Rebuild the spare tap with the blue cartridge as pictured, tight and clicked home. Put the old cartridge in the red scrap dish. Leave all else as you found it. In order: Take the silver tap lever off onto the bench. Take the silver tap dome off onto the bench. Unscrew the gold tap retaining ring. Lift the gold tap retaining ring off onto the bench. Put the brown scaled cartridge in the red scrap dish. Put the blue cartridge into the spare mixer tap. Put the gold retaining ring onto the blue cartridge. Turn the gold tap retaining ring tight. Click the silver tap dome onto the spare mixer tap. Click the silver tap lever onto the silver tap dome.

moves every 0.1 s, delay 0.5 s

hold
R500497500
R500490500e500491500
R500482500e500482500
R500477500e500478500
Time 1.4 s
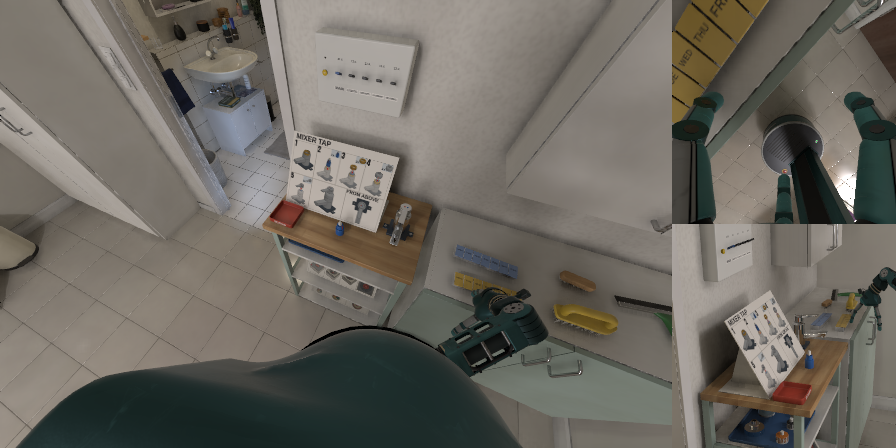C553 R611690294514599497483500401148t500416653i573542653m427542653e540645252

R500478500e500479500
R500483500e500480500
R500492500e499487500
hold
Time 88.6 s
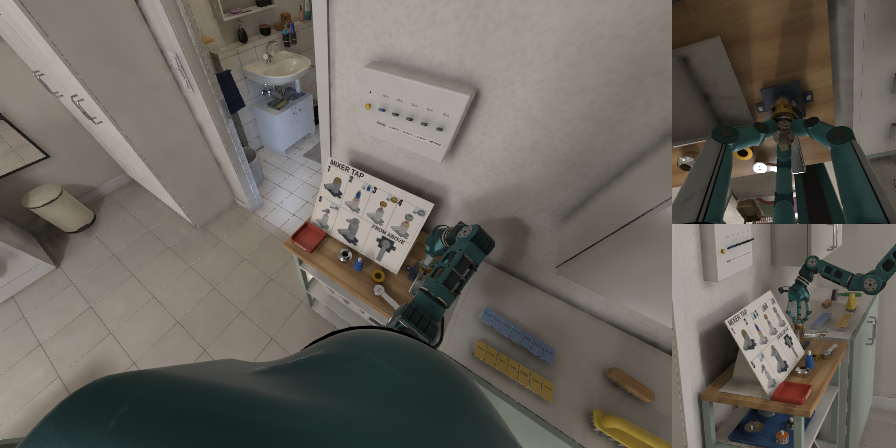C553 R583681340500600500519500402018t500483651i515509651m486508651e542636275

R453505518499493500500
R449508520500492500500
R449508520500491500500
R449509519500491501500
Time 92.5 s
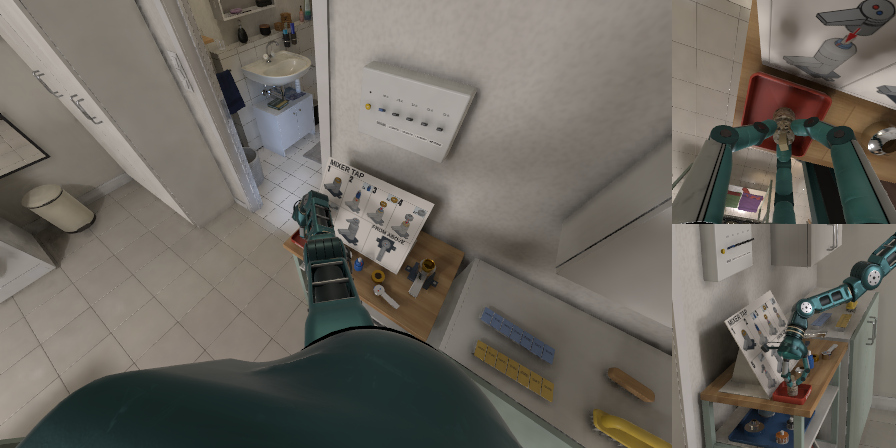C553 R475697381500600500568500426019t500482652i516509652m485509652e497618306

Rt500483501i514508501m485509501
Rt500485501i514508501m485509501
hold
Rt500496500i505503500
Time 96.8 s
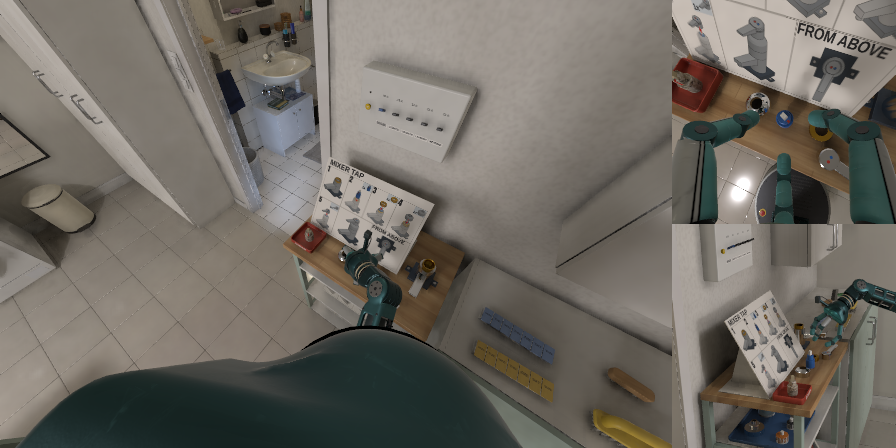C553 R523681340509582557574533441066t500459652i536521652m464521652e507653236

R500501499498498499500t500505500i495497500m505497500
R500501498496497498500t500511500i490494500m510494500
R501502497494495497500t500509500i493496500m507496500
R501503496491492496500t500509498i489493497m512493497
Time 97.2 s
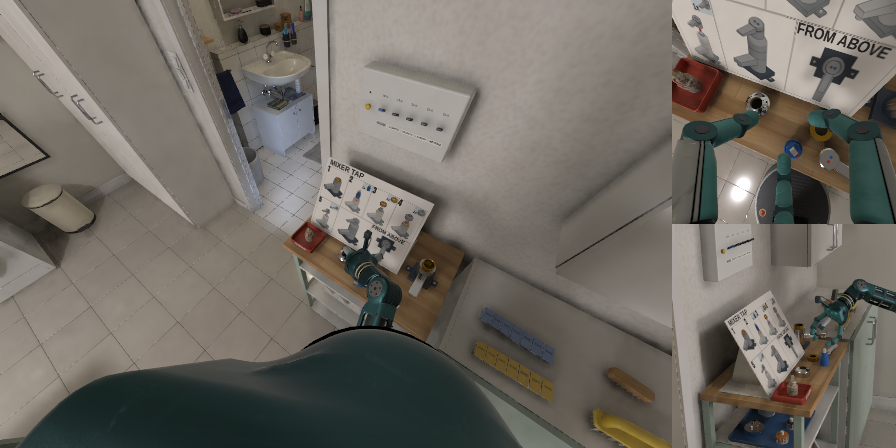C553 R523681340509582557574533441066t500459652i536521652m464521652e507653236

R501505496489490495500t500501500i499499500m502499500
R501505495488489495500t500505499i494496498m506496498
R501505495487488496500t500515495i482490492m517490492
R502505495487488497500t500501500i498499500m502499500
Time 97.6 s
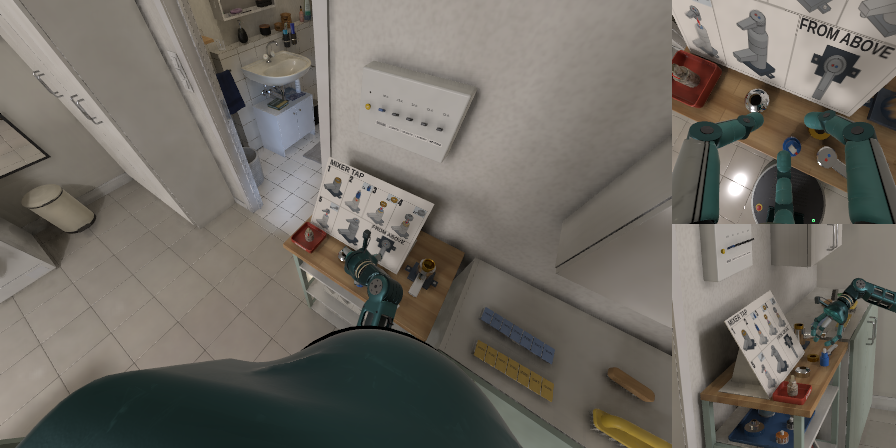C553 R523681339509584554576529442052t500466652i529517653m470517653e508653237

R502506495488488497500t500495502i506504503m494504503
R501506496488488497500
R500506497488488498500
R500506497488488498500
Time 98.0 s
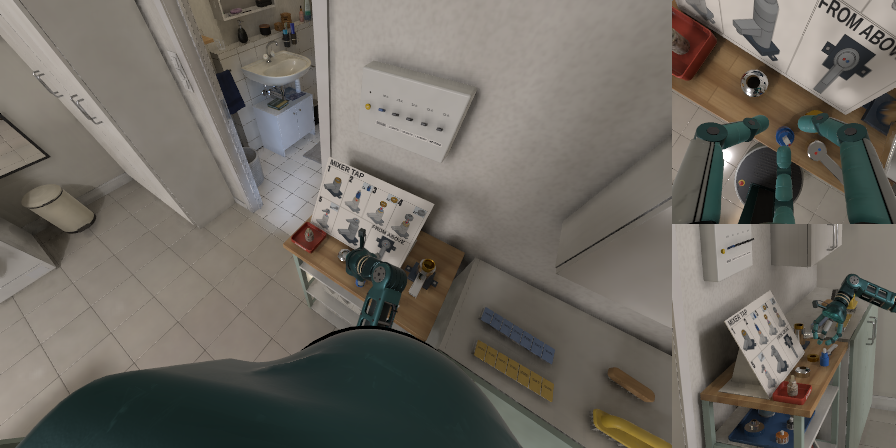C553 R524684336508591541586515451036t500473651i522513651m478513651e510652244

R501506498490489499500
R501507499492491499500
R500515500495495500500
R499523500498499500500
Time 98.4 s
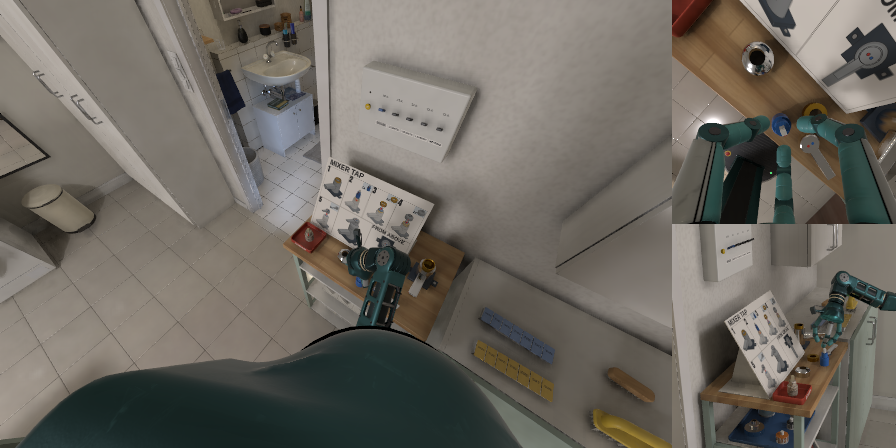C553 R524686334506597525594503466039t500472652i524514652m476514652e514651254

R500522500
R500516499
R500508499
R500503500
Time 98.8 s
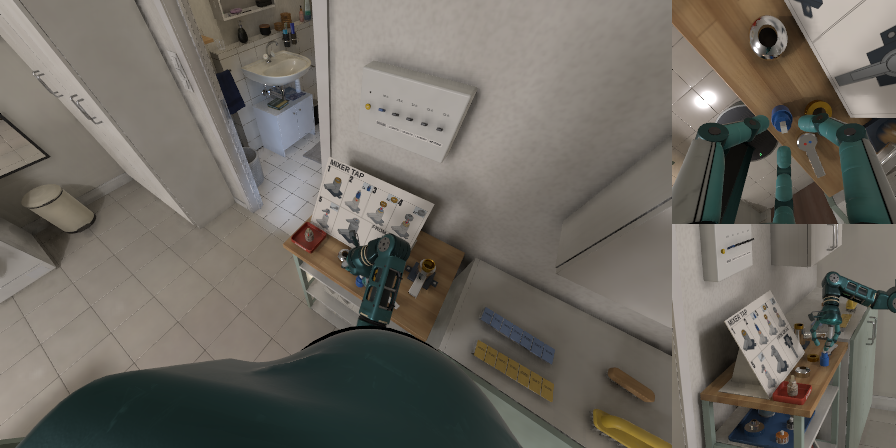C553 R525690333505599512598497481041t500471652i525514652m475514652e517649262

hold
hold
hold
hold
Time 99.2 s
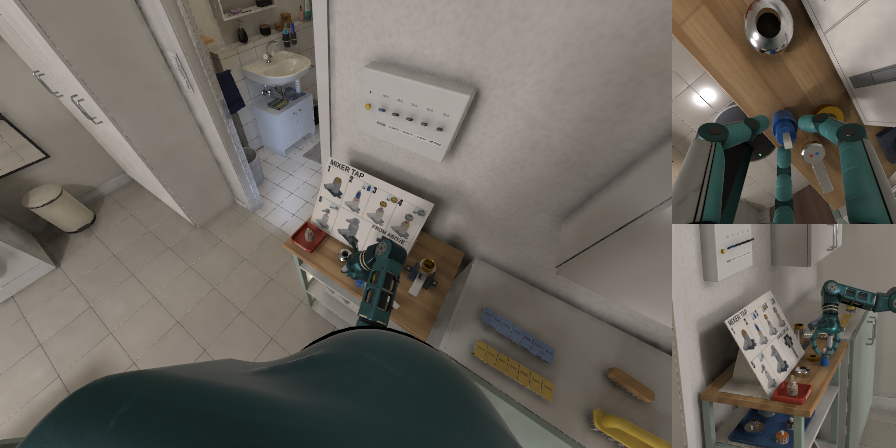C553 R524698333505599511598497481041t500471652i525514652m475514652e516649261

hold
R501500500499500501500
R501500500497500502500
R502499501494500502500
R502499501493500503500
R502500501494500503500
R502500500496500502500
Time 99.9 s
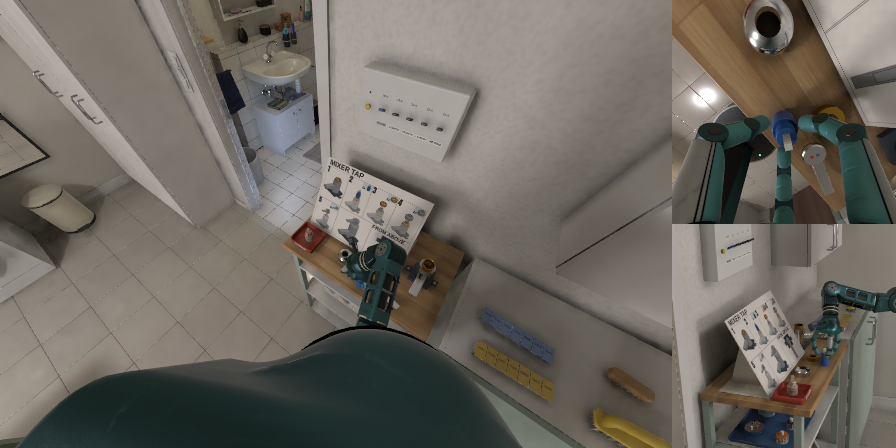C553 R524698333505599511598497481041t500471652i525514652m475514652e516649261

hold
R500499500499500500500
hold
hold
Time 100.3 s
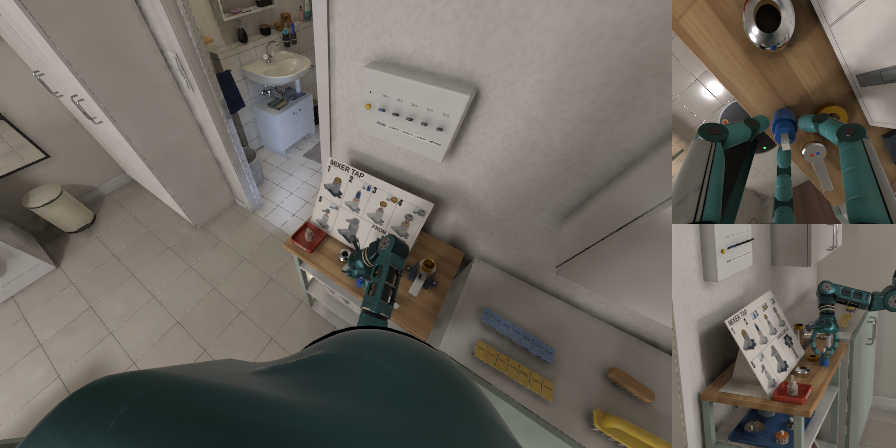C553 R525698333501600503598499481041t500471652i525514652m475514652e518648265

hold
hold
R499501500
hold
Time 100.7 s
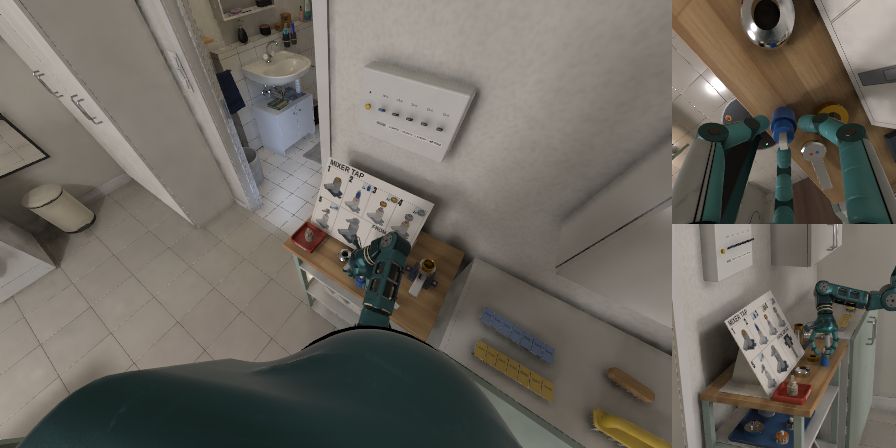C553 R525698333500600500598500481041t500471652i525514652m475514652e519647268

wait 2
Rt500504500i496498500m504498500
hold
Rt500505500i496498500m504498500
Rt500504500i496498500m504498500
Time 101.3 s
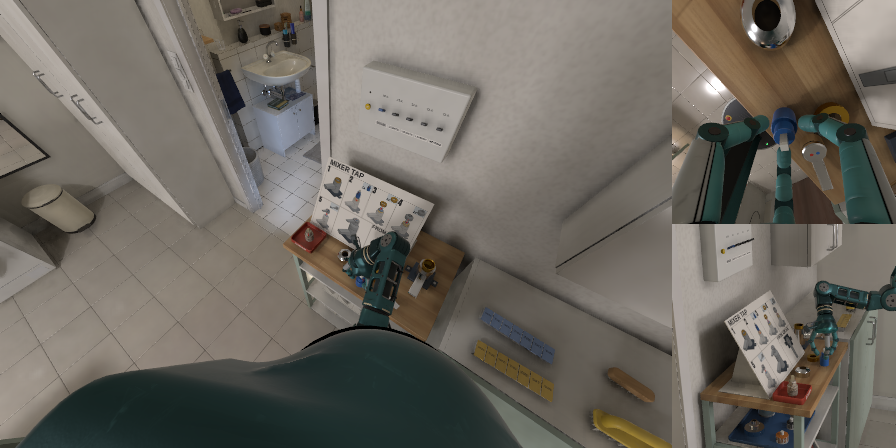C553 R525698333500600500598500481041t500471652i525514652m475514652e519647268

Rt500504500i496498500m504498500
Rt500504500i496498500m504498500
Rt500504500i496498500m504498500
Rt500504500i496498500m504498500
Rt500501500i499500500m501500500
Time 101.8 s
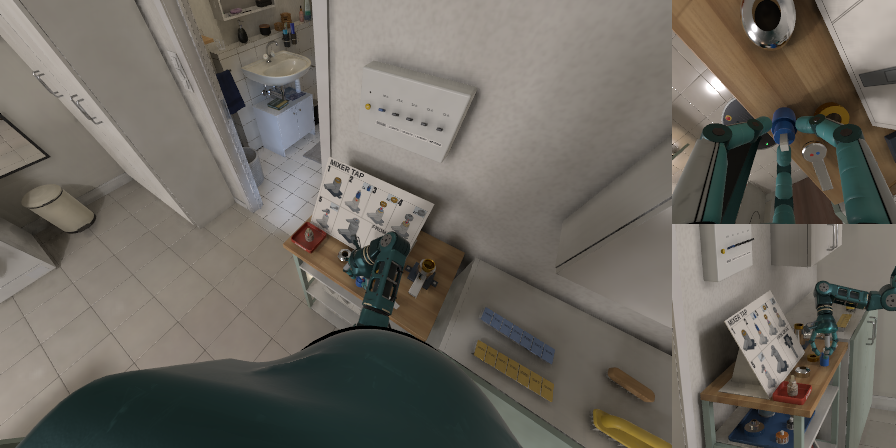C553 R525698333500600500598500481033t500475652i521512652m479512652e519647268

Rt500512494i484491491m516491491
Rt500524486i470483478m530483478
Rt500532479i462478466m538478466
R500496500m537479468
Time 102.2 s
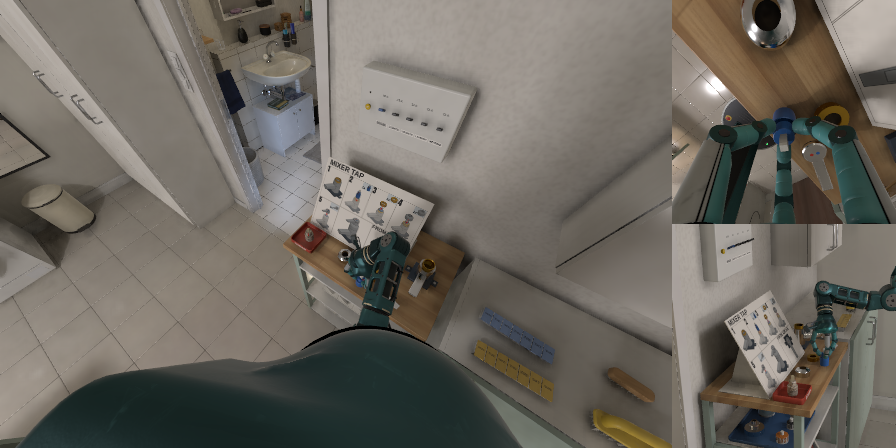C553 R525698333500600500598500481023t500481652i517510653m483510653e519647268

R501490500
R505483501500504500500t500530480i463479468
R512478501500510500500
R520477502500515500500
R527480503500517500500
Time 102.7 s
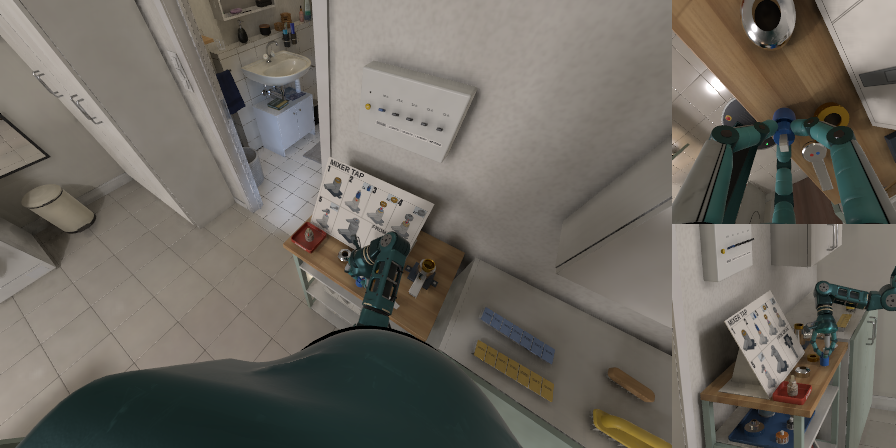C553 R525698333500600500598500481018t500483651i515509651m485508651e519647268

R530484504500518500500
R532486505500518500500
R532488504500518500500
R533489504500518500500
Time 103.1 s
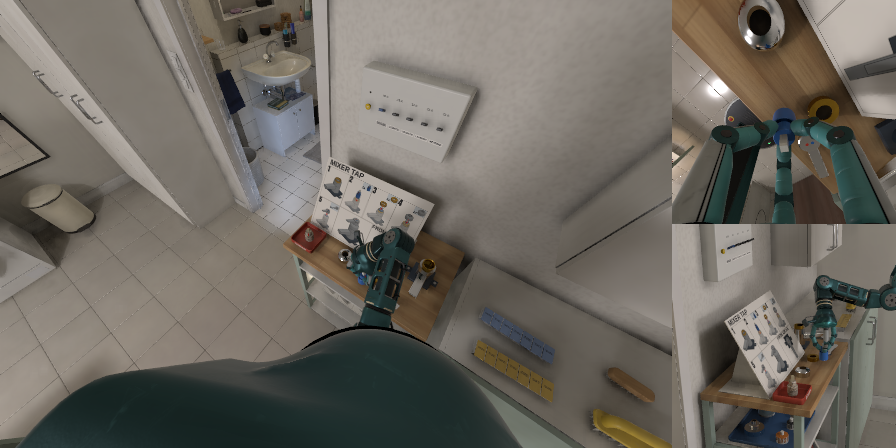C553 R528692333500600500597500474018t500483651i515509651m485508651e520646268

R533489504500519500500
R534488504500519499500
R534488504500518499500
R535487505500518499500
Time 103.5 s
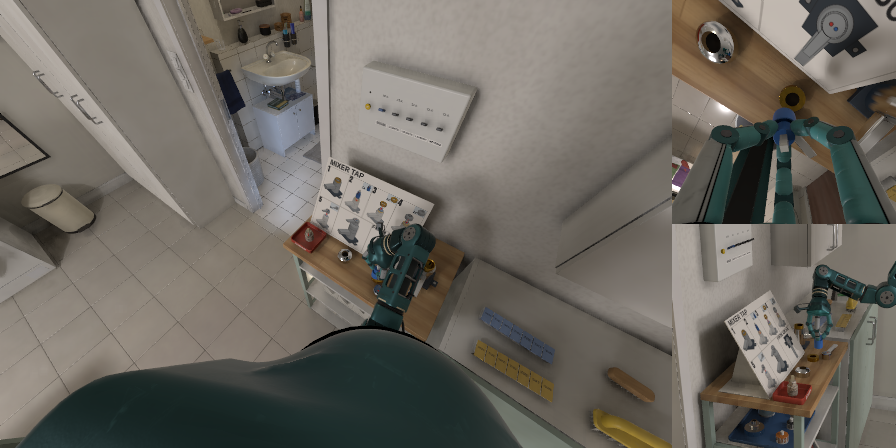C553 R540684335500600500586500450018t500483651i515509651m485508651e525645270

R535487505500518500500
R536488504500518500500
R536489504500518499500
R535491504500517499500
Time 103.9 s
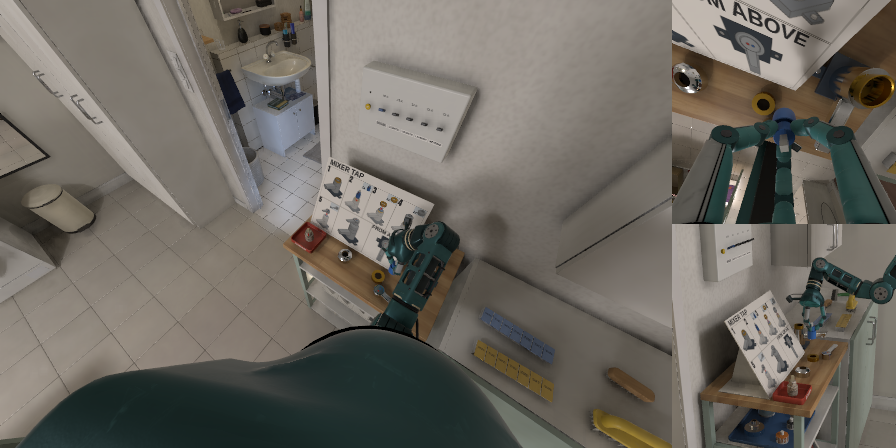C553 R555679336500600500569500428018t500483651i515509651m485508651e531642272

R528495504500514500500
R519501502500509500500
R509503501501505499500
R503502500
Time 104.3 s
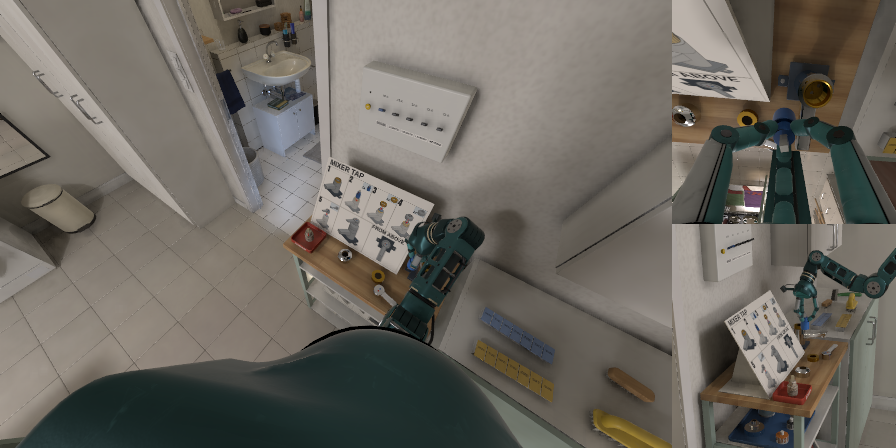C553 R570674338499600500547500412018t500483651i515509651m485508651e539638275

hold
hold
R500502501
R500504501
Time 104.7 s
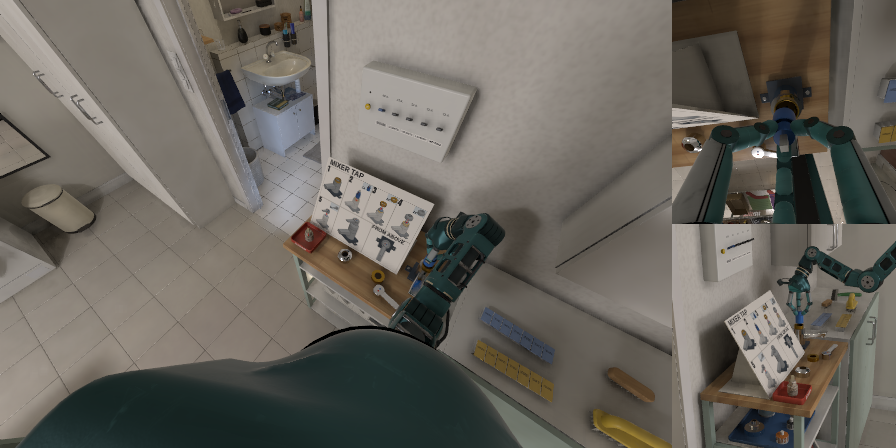C553 R582672340499600500528500404018t500483651i515509651m485508651e544634277

R499508500501500499500
R499511500
R500516500500501500500
R500520500
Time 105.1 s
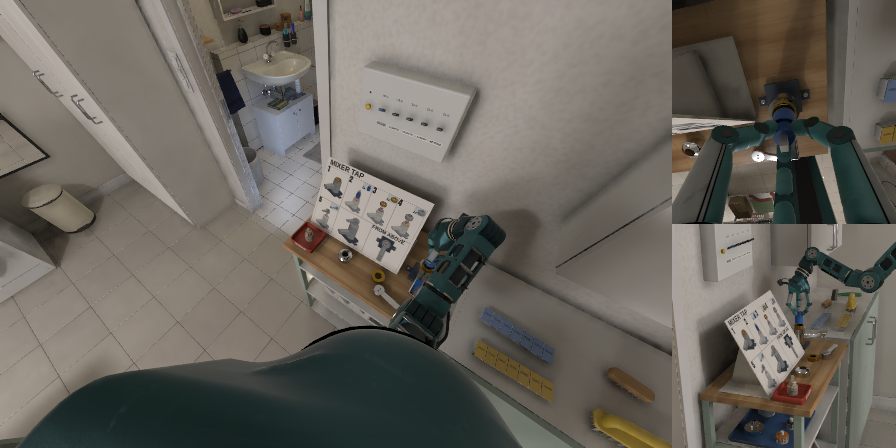C553 R583673340500600500526500403018t500483651i515509651m485508651e544634277

R500517500
R500511500
R500505500
hold
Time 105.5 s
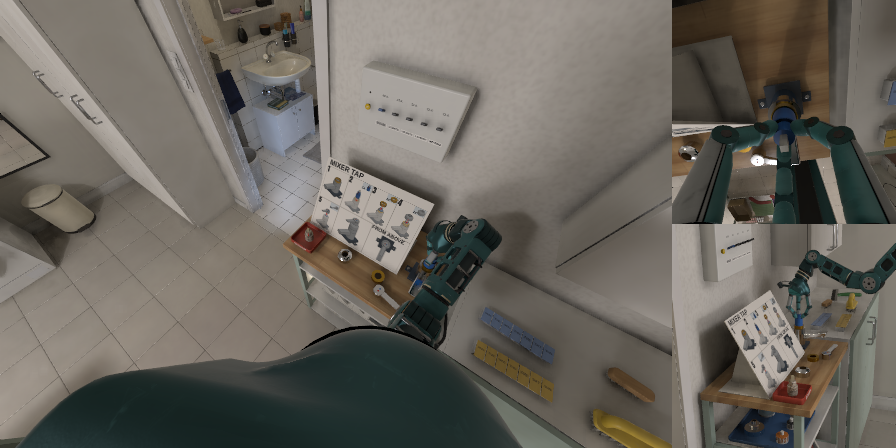C553 R583676340501600501526501403018t500483651i515509651m485508651e543635276

hold
Rt500516492i479487487m521489488
Rt500500501i499500500m501500500
Rt500499500i501500500m499500500
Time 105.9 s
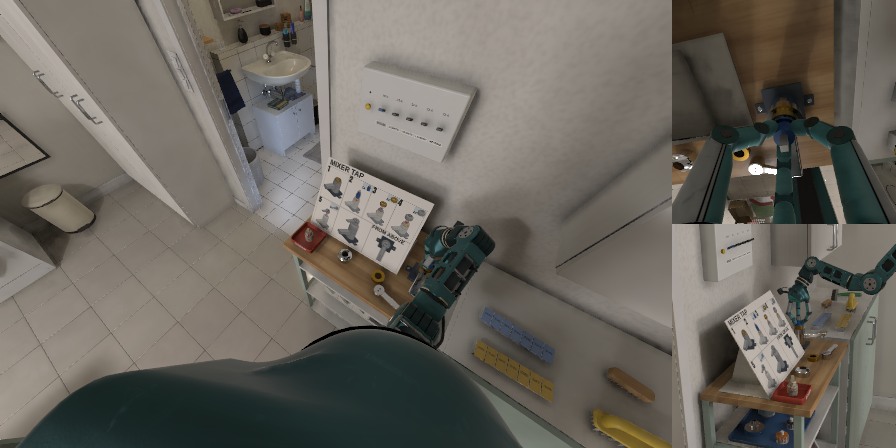C553 R583683340500600501525501403018t500483651i515509651m485508651e542636275

R500501500t500499500i501501500m499500500
Rt500499499i501500499m499501499
Rt500498499i501501499m498501499
Rt500490500i508505500m491505500
Rt500484501i514508501m486508501
Rt500482501i516509501m484509501
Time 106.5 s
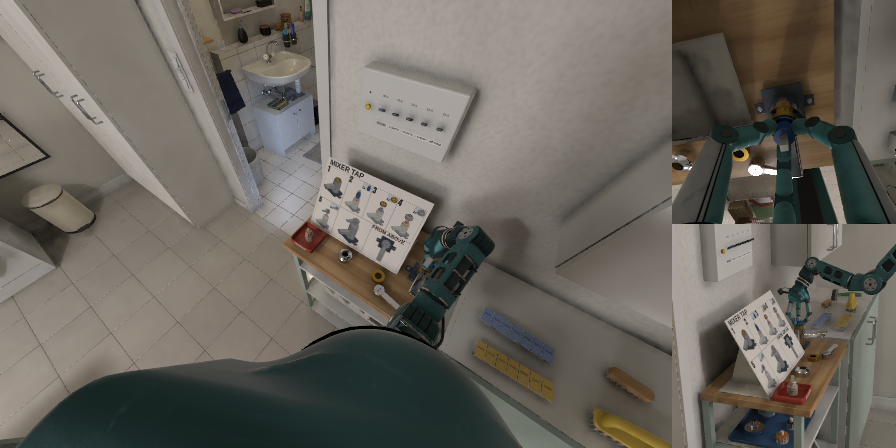C553 R583683340501600501525501403022t500481652i517510652m484509652e543636275

Rt500482501i516509501m484509501
Rt500483500i515509500m484509500
Rt500488500i512507500m488507500
Rt500493500
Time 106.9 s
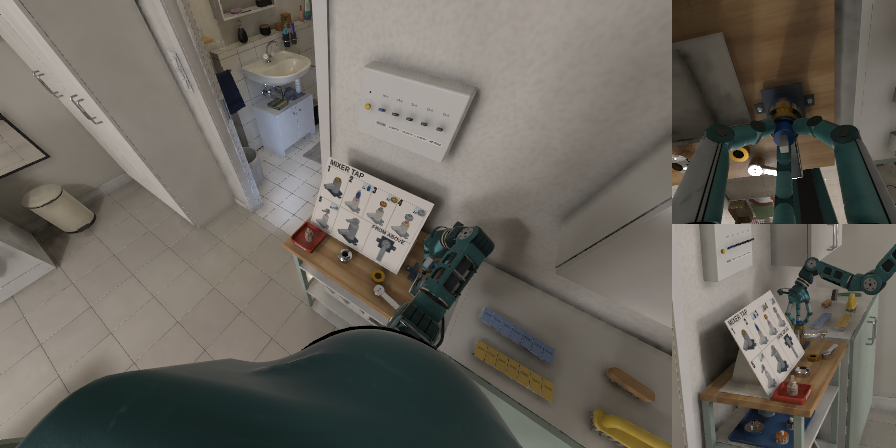C553 R583683340501600501525501403029t500477651i520511651m481511651e542636275

hold
hold
hold
hold
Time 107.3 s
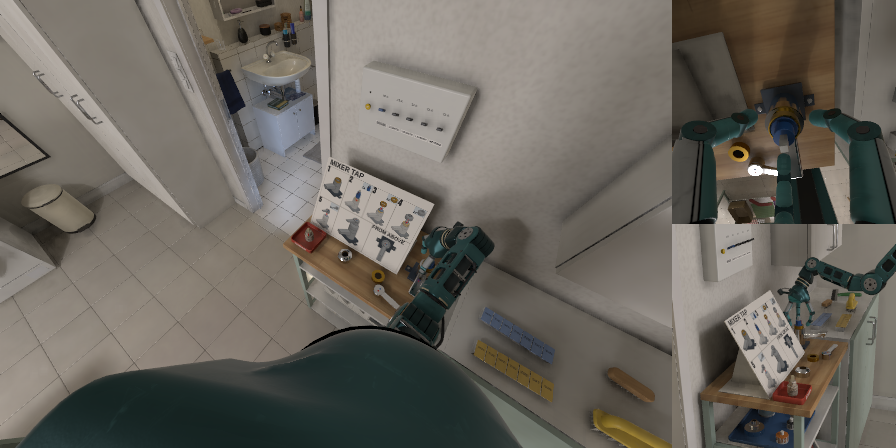C553 R583683340501600501525501403074t500454653i539522653m461522652e542636275

hold
R500499500
R500498500
R500495500
R500493500
R500486500
R500478500
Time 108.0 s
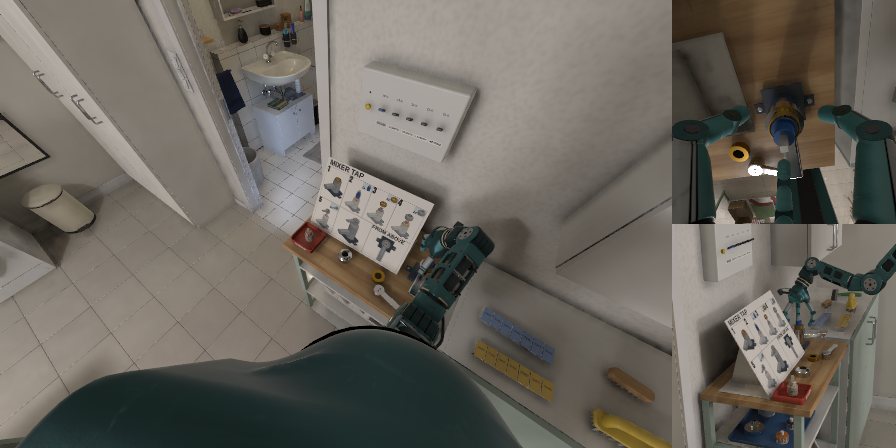C553 R583683340501600501525501403089t500447653i546527652m454526652e542636275

R497478499502500499500
R494487498507498497500
R489496496511497495500
R485501494514496493500
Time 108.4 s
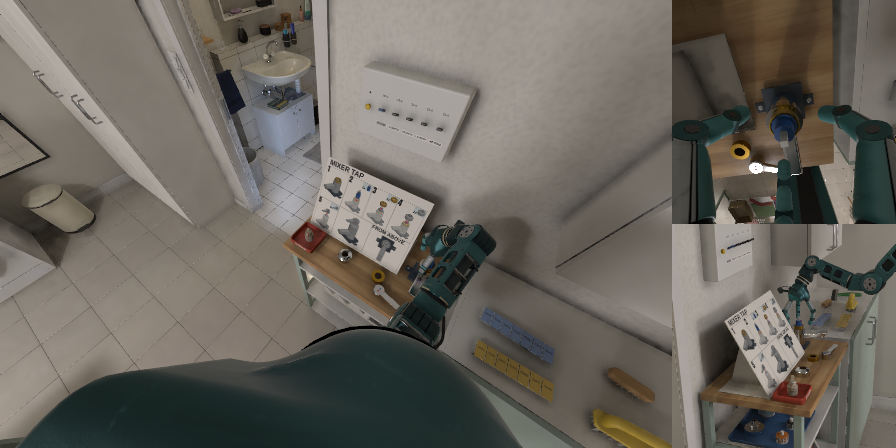C553 R583681340501600501525501403089t500447653i546527652m454526652e543636275

R483504493516495492500
R482506493516495492500
R481507493515495492500
R479509493515495491500
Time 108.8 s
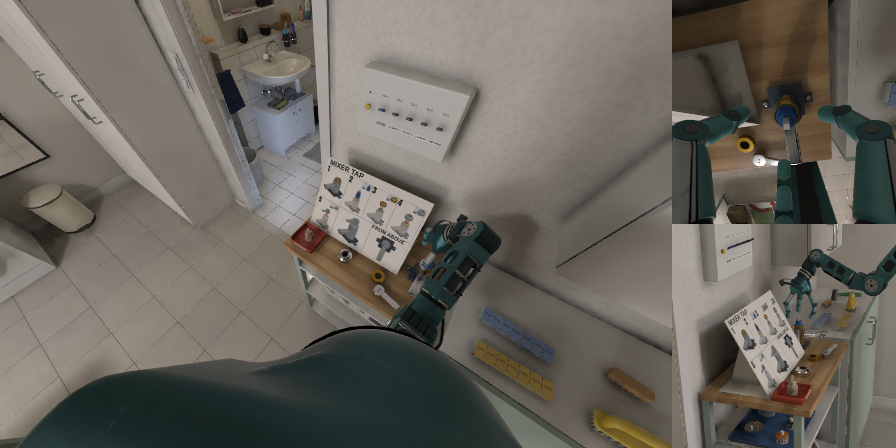C553 R581673340504600508527507404089t500447653i546527652m454526652e541637274

R475511492514493490500
R469514490511491490500
R462516488507490491500
R456519487502488492500
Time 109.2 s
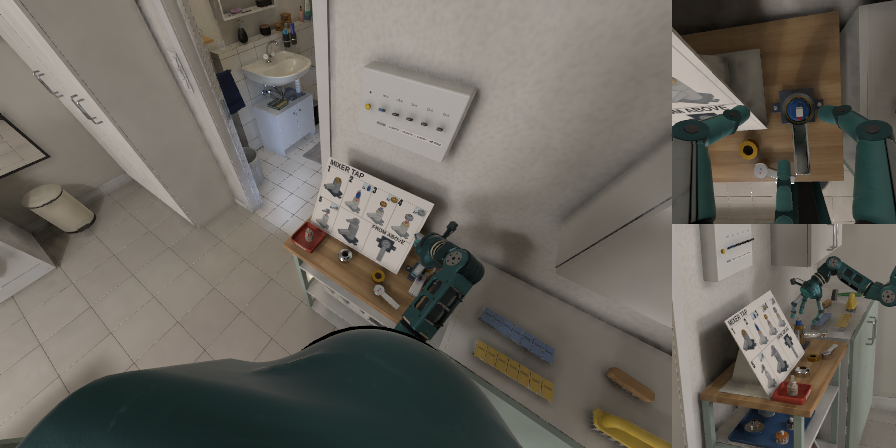C553 R574675338514594531535525410089t500447653i546527652m454526652e530646261

R455520487498486493500
R456519487497485494500
R464516489498487496500
R475511493499491498500
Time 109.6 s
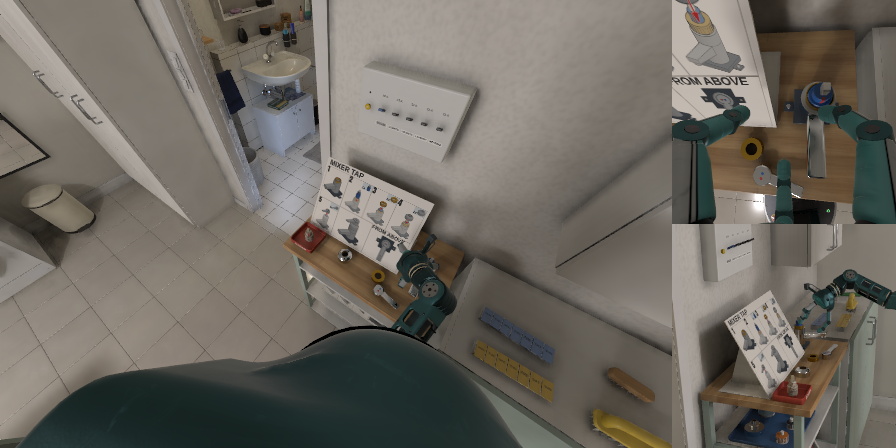C553 R562680334522584550549534420089t500447653i546527652m454526652e516652246

R486506496499495499500
R495503498
hold
hold
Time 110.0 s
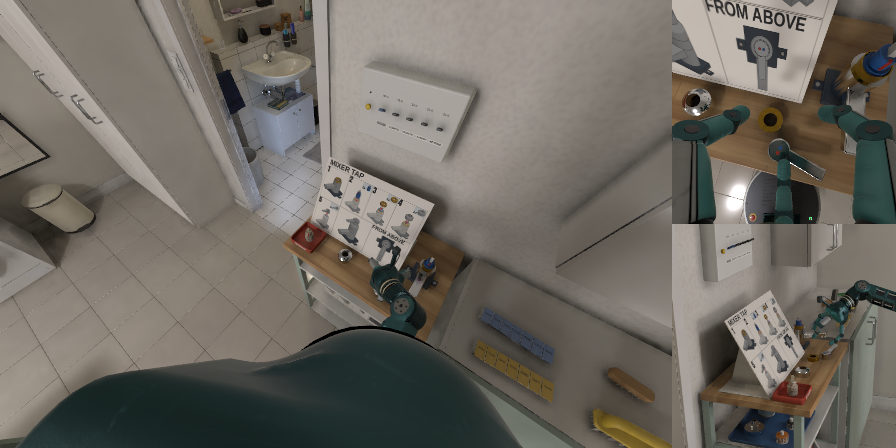C553 R543688328521582553568527432089t500447653i546527652m454526652e505653234

hold
hold
hold
hold
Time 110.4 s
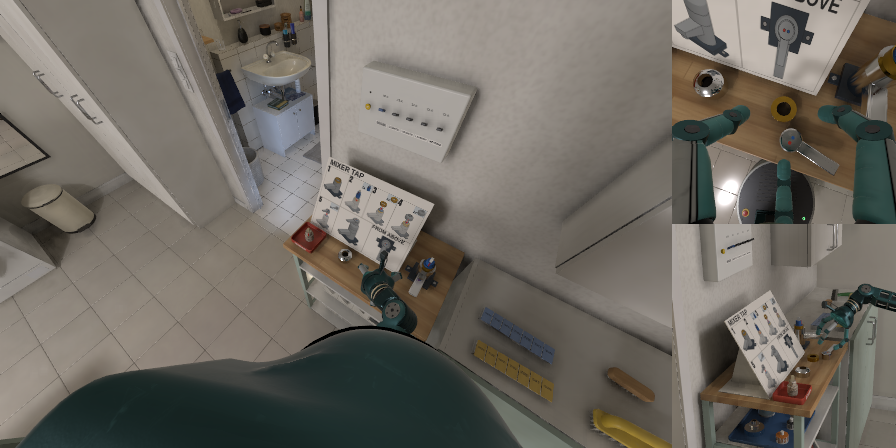C553 R538690327519582553572525436089t500447653i546527652m454526652e503652231

R500501502499501502500t500506500i495497500m505497500
R501502503498503503500t500511500i490494500m510494500
R502503505495506505500t500512500i490494500m510494500
R502505507493508508500t500509498i489494498m511494498
R503507509492510509500t500502500i499499500m501499500
R503507510491512509500t500505499i495497499m505497499
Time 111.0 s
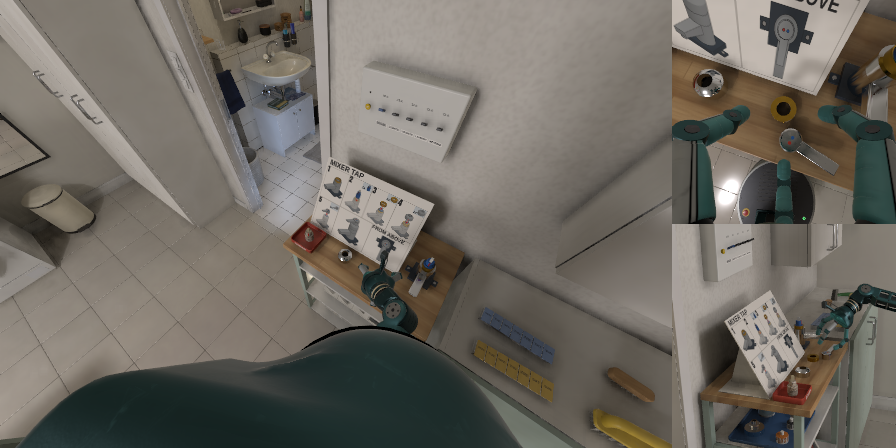C553 R538690327518583553572525436089t500447653i546527652m454526652e503652231

R503507510491512508500t500499501i501501501m499501501
R503507510491512508500
R503508509491512508500
R503508509490512507500
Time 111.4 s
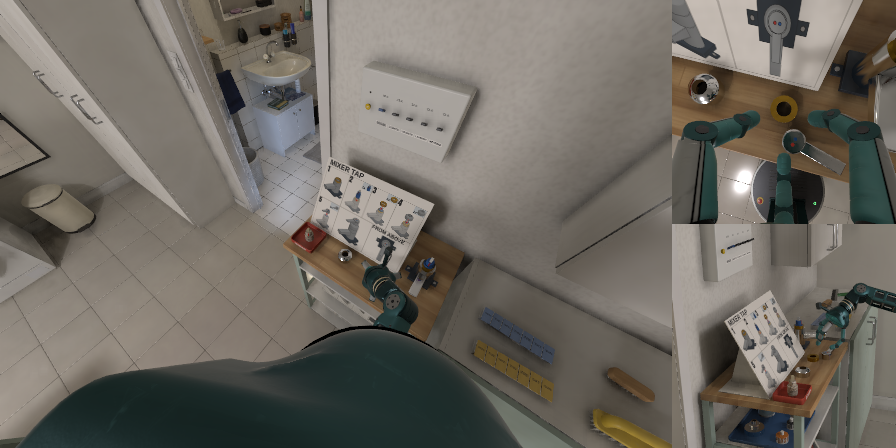C553 R539692329515588545563526427062t500460652i534520652m466519651e505653235

R503508509490512506500
R503508509490513506500
R503509508490513506500
R503509508490512505500
